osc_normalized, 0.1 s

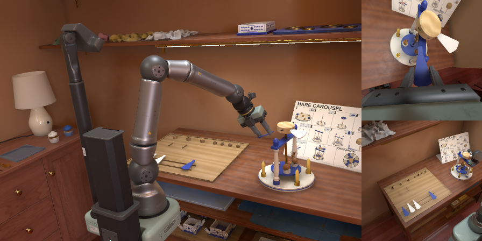R 460 -329 1050, 33 -43 -84, -7 -90 43, 39. Camera -850 -786 1594, 79 53 -32, 52 -85 -10

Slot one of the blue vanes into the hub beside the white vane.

[0.022, -0.041, -0.001, 0.000, 0.000, 0.000, 1.00]
